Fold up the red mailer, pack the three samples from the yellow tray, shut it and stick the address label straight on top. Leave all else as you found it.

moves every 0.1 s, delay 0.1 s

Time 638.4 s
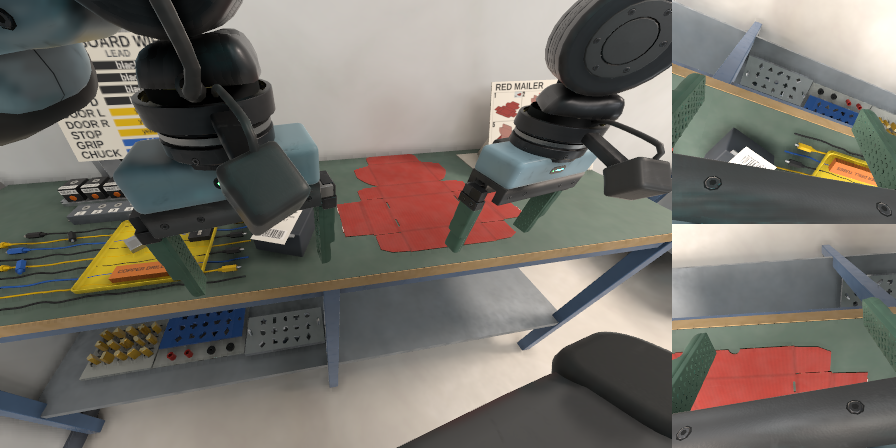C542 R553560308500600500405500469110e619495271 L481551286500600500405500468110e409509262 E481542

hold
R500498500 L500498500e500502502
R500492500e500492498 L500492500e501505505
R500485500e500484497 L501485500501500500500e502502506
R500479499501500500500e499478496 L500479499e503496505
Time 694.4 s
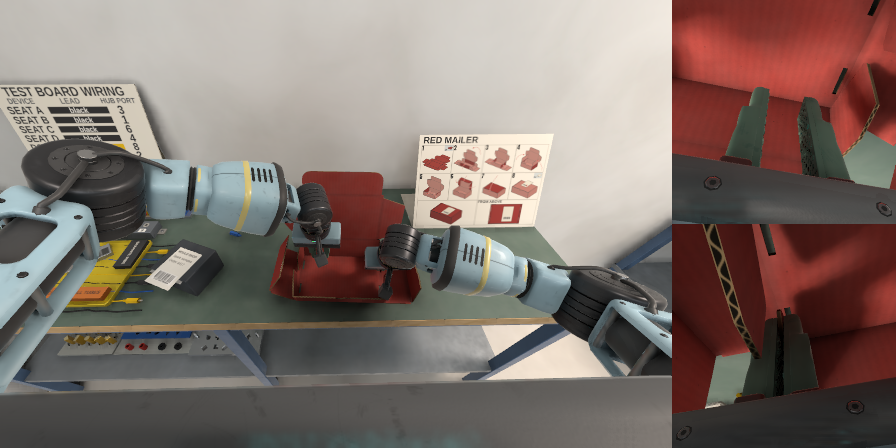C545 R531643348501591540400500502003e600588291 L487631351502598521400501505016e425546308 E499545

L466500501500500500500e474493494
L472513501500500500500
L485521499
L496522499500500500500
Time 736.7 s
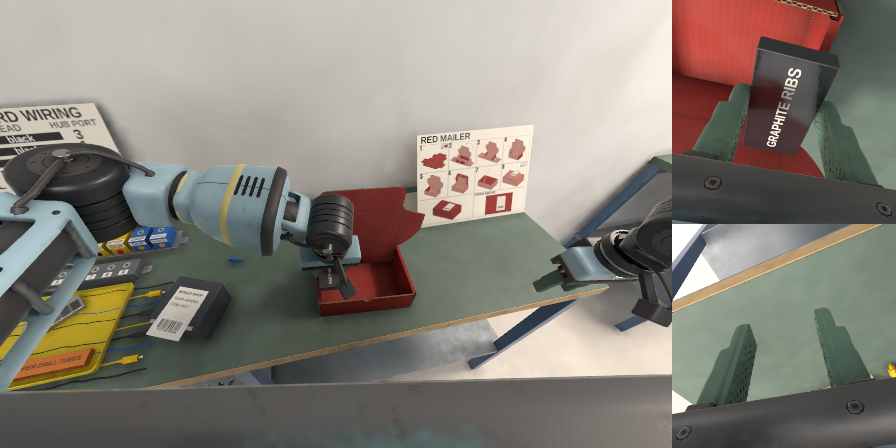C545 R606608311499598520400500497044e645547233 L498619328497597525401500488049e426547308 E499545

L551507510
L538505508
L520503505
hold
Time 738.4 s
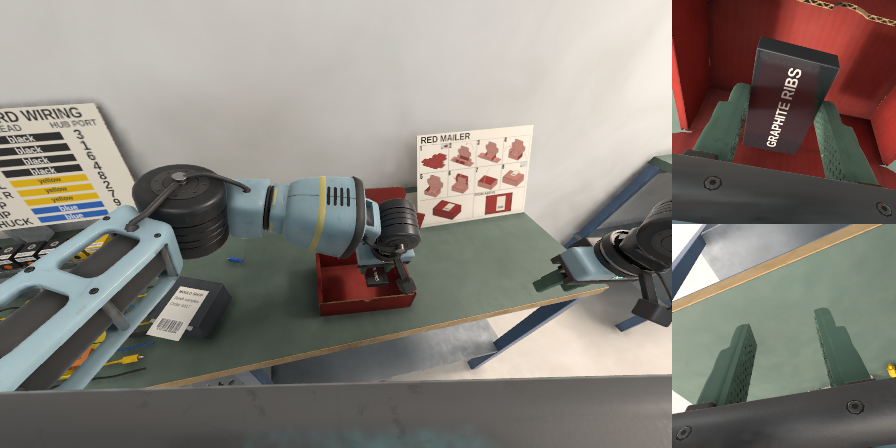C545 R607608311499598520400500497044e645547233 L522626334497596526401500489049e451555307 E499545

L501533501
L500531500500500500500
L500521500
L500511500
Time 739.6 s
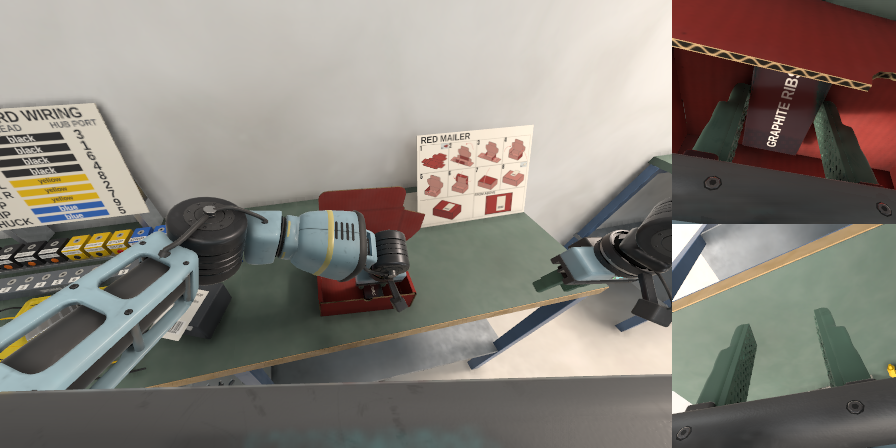C545 R607608311499598520400500497044e645547233 L522646335497596526401500488053e454565305 E499545

hold
L500497500
L500480500
L498461500
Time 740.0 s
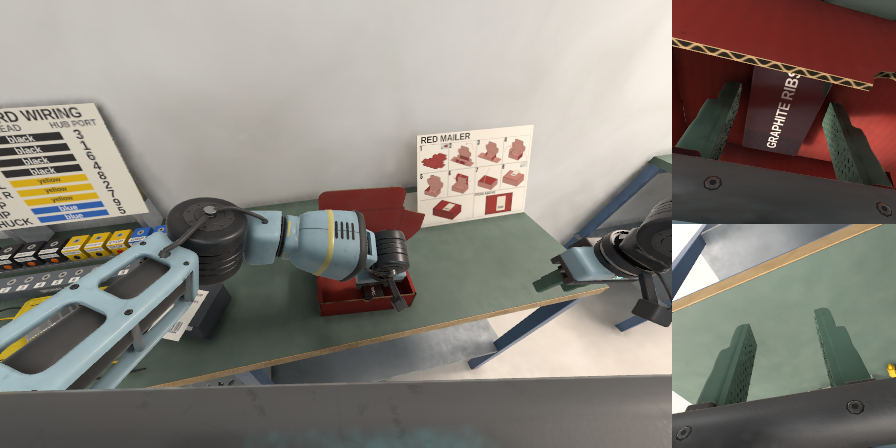C545 R606608311499598520400500497044e645546233 L522645335497597526401500488062e454565305 E499545

L492449498500498500500
L482450496499495499500
L463466493499489497500
L446485489498483496500
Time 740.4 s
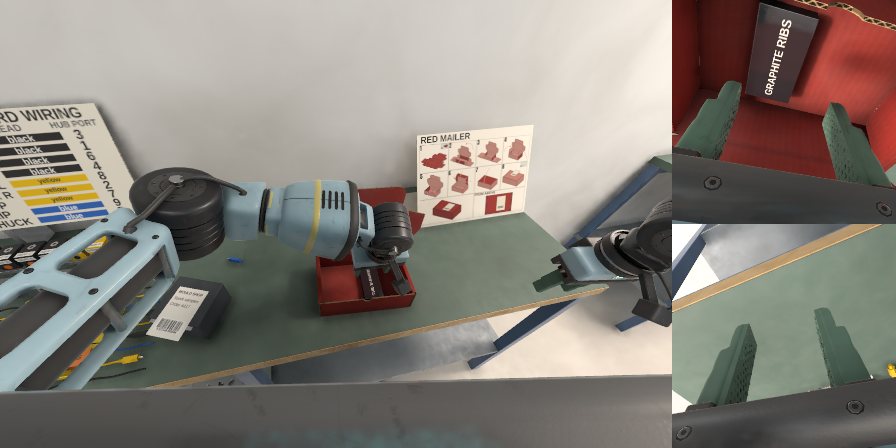C545 R606608311499598520400500497044e645546233 L519626334497597526401501485062e447553308 E499545

L438495487498479495500
L437498487498476494500e438495493
L437500487497474494500
L437501488497473494500
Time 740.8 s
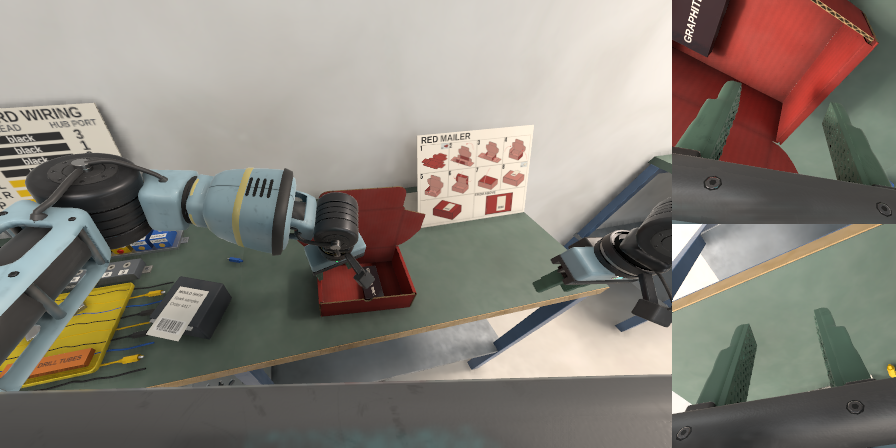C545 R607608311499598520400499497044e645546233 L494621329498597523410508456062e421549307 E499545

L436502490497472495500
L436502493497471495500
L436501497497472495500
L437501501497473496500e451499465
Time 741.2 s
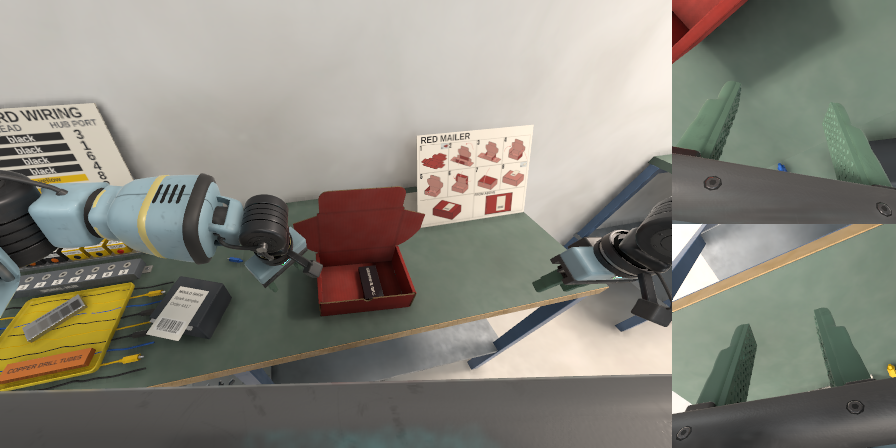C545 R606608311499598520400499497044e645547233 L466621325498598518437513423062e394550298 E499545

L436501504497473496500e456497464
L437500506497473496500
L437501505497473496500
L437499503498473497500
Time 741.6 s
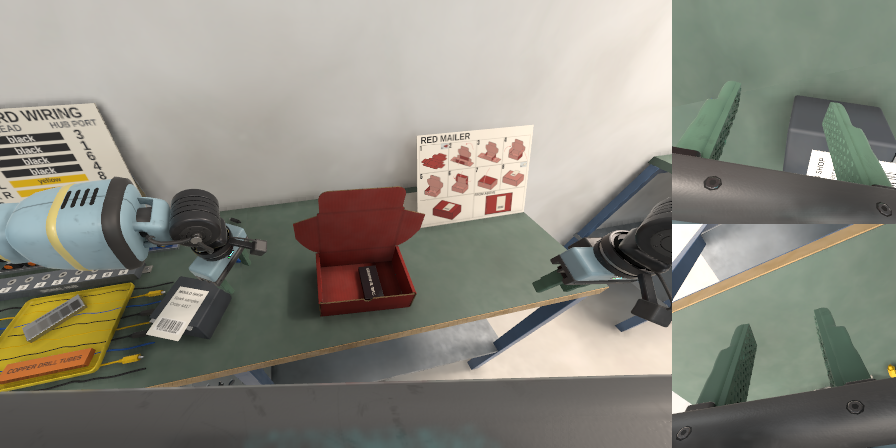C545 R606608311499598520400499497044e645546233 L438622326498599513474512404062e374550281 E499545

L437501499497472497500
L437500497497472497500
L437500496497473498500e482497465
L437500496497473499500e486496469
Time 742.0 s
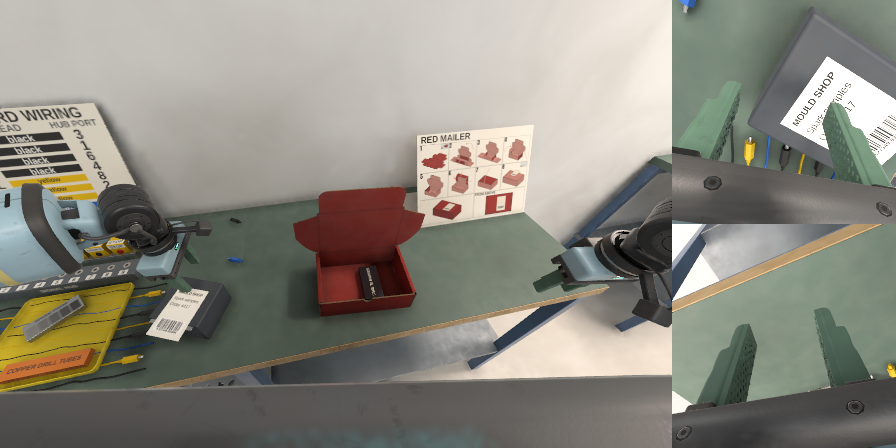C545 R606608311499598520400500497044e645546233 L410621326499600508517508402062e362551264 E499545

L437500496498474499500e488498471
L437501495497475498500e490500474
L437500495497476499500e493500480
L437499496498478500500
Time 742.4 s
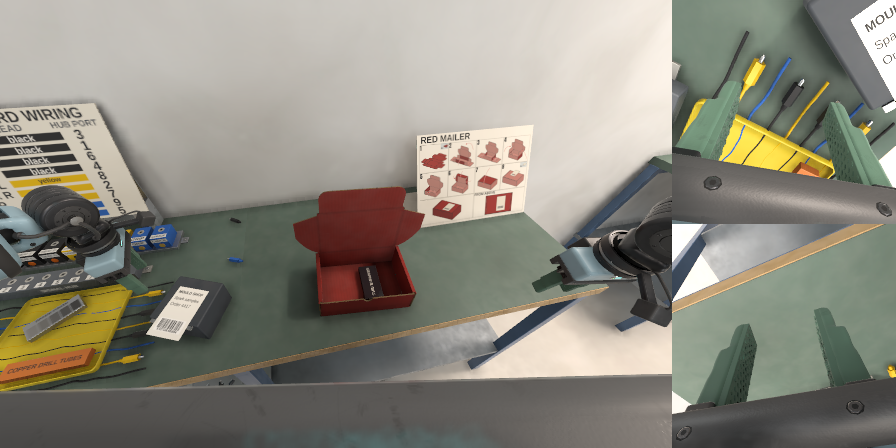C545 R606608311499598520400500497044e645547233 L383622324500600504554503416062e357550252 E499545

L437502495498481500500
L438504495498484500500
L439506496499489500500
L441509496500494500500
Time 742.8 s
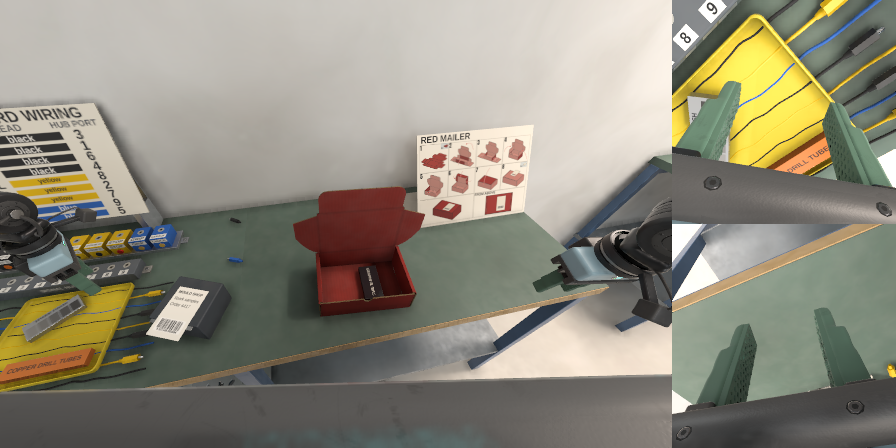C545 R606608311499598520400500497044e645546233 L355622322500600500576500435062e355550247 E499545

L450509497
L462507498
L480504500
L494502500
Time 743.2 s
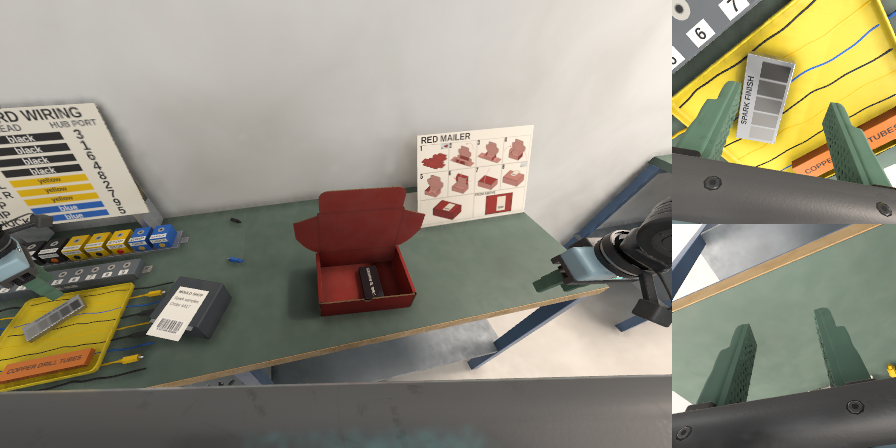C545 R607608311499598520400500497044e645546233 L333626320501600500580500440062e356552249 E499545

hold
hold
hold
L493512493500500500503
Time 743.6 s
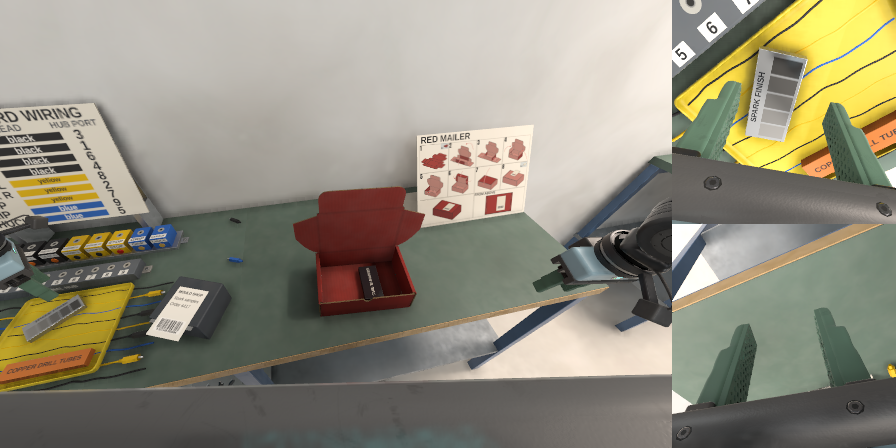C545 R606608311499598520400500497044e645546233 L331626320500600500580500440062e356552250 E499545

L487525486
L484530483
L486529485
L491526491e502505504
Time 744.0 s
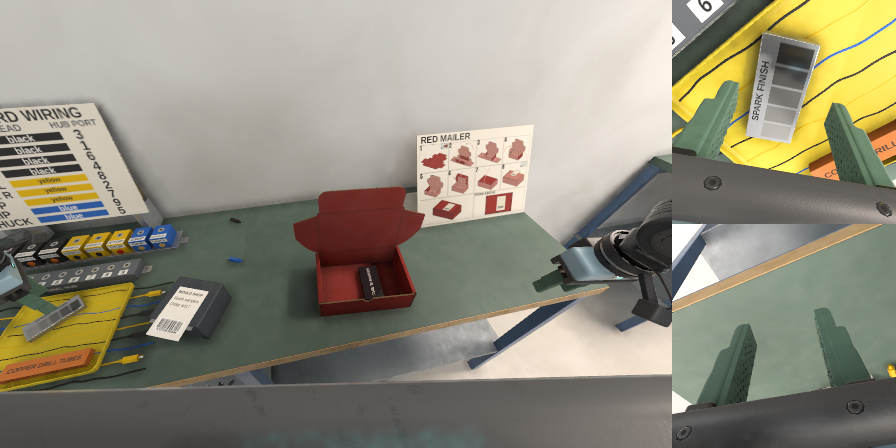C545 R606608311499598520400500497044e645546233 L327635315500600500580500440065e356554248 E499545

L497523497
L500519500
L501518499
L499510500
